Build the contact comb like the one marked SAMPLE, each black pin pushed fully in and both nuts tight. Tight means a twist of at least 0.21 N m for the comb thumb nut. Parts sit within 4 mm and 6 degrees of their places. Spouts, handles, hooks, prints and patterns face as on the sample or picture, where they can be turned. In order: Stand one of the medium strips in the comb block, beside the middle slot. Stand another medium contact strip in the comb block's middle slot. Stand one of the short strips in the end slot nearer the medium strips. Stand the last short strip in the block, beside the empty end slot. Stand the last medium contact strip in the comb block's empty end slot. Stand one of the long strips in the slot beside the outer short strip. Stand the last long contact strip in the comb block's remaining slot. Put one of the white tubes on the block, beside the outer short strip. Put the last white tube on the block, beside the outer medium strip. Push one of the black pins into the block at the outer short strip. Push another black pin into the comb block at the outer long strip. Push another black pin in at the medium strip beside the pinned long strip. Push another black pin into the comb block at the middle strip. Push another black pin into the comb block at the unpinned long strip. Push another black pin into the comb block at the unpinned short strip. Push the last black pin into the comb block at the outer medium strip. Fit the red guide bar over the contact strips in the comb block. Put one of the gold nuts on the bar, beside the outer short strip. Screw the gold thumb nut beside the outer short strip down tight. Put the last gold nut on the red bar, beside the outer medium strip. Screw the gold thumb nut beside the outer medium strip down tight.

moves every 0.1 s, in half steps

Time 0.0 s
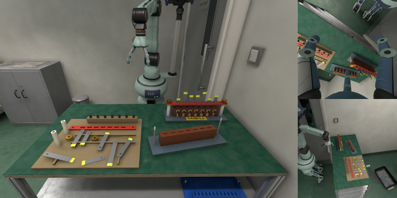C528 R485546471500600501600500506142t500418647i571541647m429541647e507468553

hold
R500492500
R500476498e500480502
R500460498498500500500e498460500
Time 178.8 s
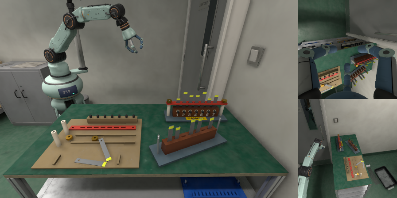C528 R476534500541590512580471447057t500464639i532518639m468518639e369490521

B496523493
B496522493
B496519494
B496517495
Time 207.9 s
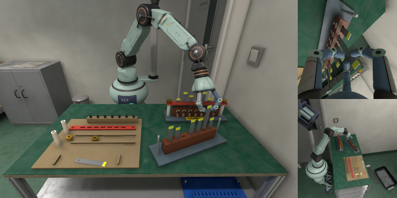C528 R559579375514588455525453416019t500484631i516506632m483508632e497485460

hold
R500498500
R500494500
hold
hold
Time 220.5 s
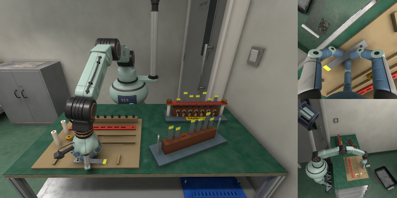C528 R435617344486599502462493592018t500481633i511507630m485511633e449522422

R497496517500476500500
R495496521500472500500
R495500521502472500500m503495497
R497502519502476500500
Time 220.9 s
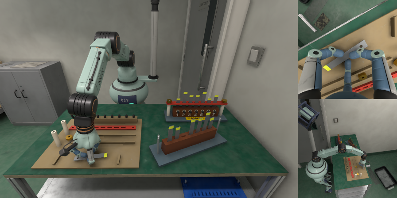C528 R434617348486599500443492582018t500481633i511507630m485511633e448516425

R498504512500484500500
R499506508500490500500t500503498m502496498
Rt500501499m501499499
Rt500499500i501501500m499501500
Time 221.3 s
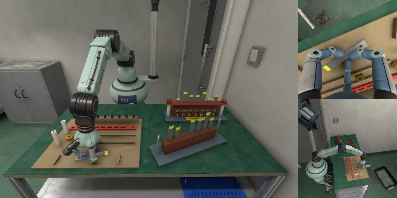C528 R434618350486599499437492578018t500481633i511507630m485511632e448513426

Rt500496500i503502500m497502500
Rt500494500i505503500m495503500
Rt500496500i506503501m496501500
Ri506503502
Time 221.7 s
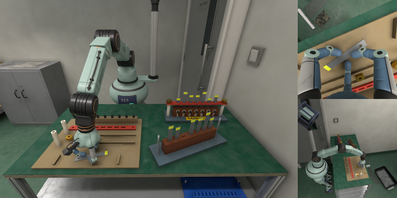C528 R434617350486599499438492578028t500476633i516510630m481513632e448513426

hold
hold
Ri502501501
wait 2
R500492500
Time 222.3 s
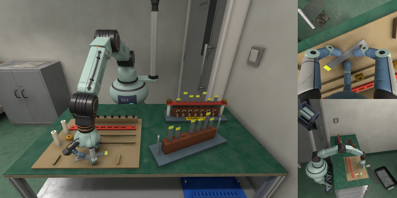C528 R434617350486599499438492578031t500476633i520511632m480512632e448514426

R500484500
R502474500
R508468501
R527472504
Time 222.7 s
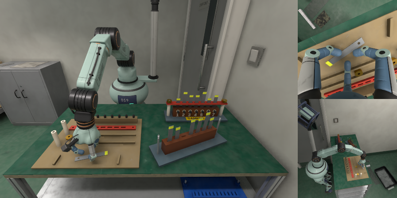C528 R434612350486599499438492578031t500476633i520512632m480512632e449511427

R542480507498498498500
R542494507
R534504507500500500500
R519506503
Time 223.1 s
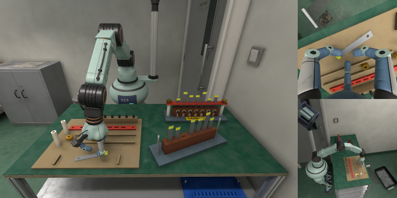C528 R442610351487599498437494577031t500476633i520512632m480512632e453507429

hold
hold
hold
R498514502502490500500
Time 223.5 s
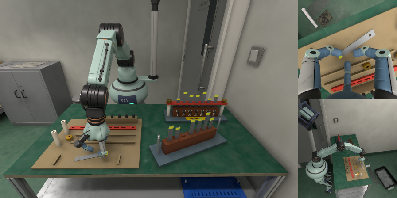C528 R443611351487599498436493577031t500476633i520512632m480512632e453507428

R499526504502482500500
R499530504
R500526502500496500500
R500522500
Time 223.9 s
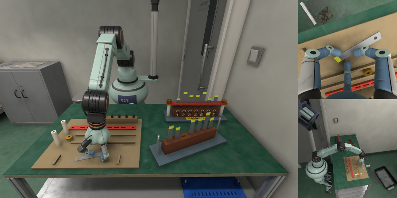C528 R443616352487599498431492572031t500476633i520512632m480512632e453510427

R500514498
R500506500
R500504500
hold
R500504500500500500500t500505500i496498500m503497500
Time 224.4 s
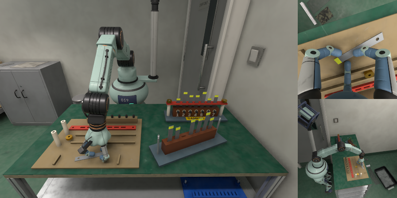C528 R443618352487599498431493572031t500477632i520512632m480512632e453511427

hold
Ri496498500m503497500
Rt500503500i496498500m504498500
Rt500503501m504498501
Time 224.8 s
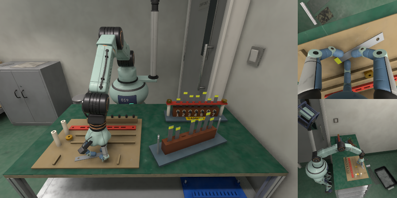C528 R443618352487599497431493572022t500481632i515509632m483510632e453511427

Rt500499500i499500500m501499500
Rt500501499i498499498m503498498
R498504500t500502497i497498497m504497496
R498502500t500504498i496497497m506497497
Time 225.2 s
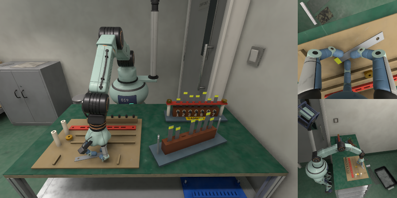C528 R443618352487599498431493572020t500481632i513508631m483510632e453511427

R498494500i497498499m505497498
R498486500
R498472498
R496464499m504495497
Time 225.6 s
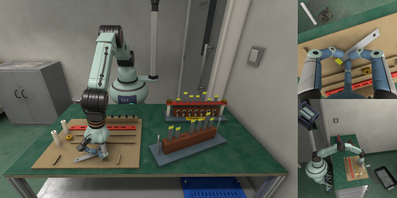C528 R443614352487599498431493572017t500481632i511506630m485511632e453509428

R489456498
R483450495
R474448492
R468450493
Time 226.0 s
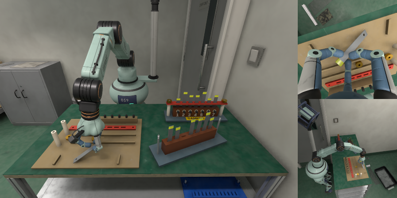C528 R439603350487599497431493572017t500481632i511506630m485511632e451505430

R464454492m503494497
R464462490
R466470491
R472480492
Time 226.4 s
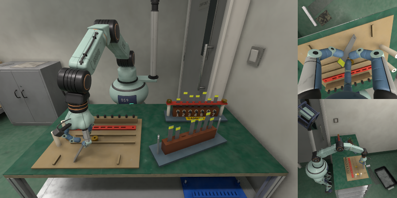C528 R431595349487599498431493572017t500481632i511506630m485511632e448503431

R483490495
hold
R500500500
hold
R502498500
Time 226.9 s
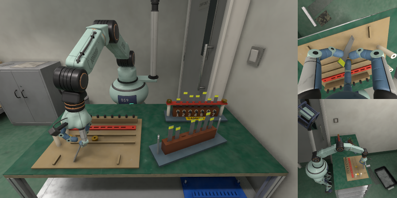C528 R430595348487599498431493572017t500481632i511506630m485511632e447504431

R506490501500492502500m503493497
R510480500503484504500
R516480501503476506500
R523486502503468506500
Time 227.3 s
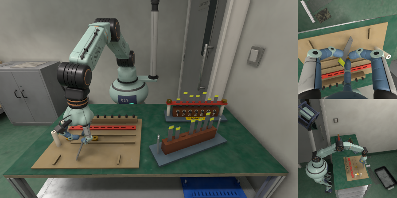C528 R432591348485599497421490561018t500481633i511506630m484510633e448502432

R525490502505464505500
R525492502505464507500
R525494502505464507500
R527494504505464507500
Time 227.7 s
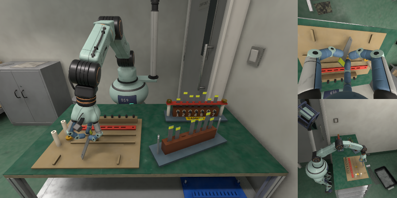C528 R438590349481598496408483536018t500481633i511506630m484510633e452500433

R525492504505464507500
R525492502505464507500
R523492502506464509500
R523492502506464509500
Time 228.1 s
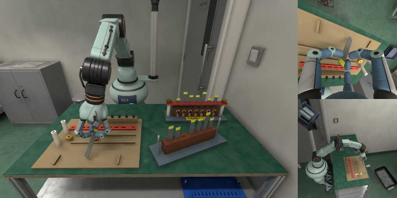C528 R443588349476597494403476509018t500481633i511506630m484510633e456498434

R525490504505464507500
R525490502505466507500
R525490502504464510500
R525490502504464510500
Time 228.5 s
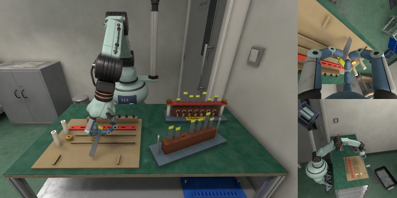C528 R448586350472595490406470482018t500481633i511506630m484510633e459495436

R525488502504464510500
R527488502504464510500
R526488500504464510500
R528488499506464509500
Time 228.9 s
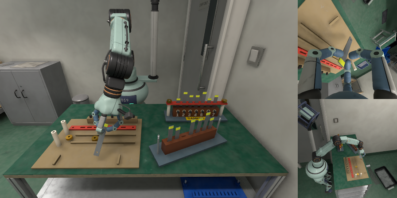C528 R454583350468594485417465456018t500481633i511506630m484510633e463492439

R530490499505464507500
R530492499503464508500
R530492499504464510500
R532490499504466510500
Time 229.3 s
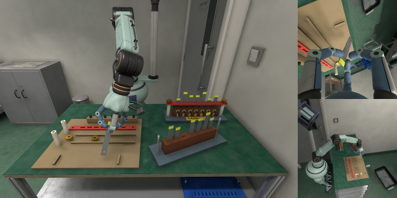C528 R460581349467592479435462434018t500481633i511506630m484510633e466490441

R534492498503466508500
R532492499503464508500
R532494499504464510500
R536494498504464510500
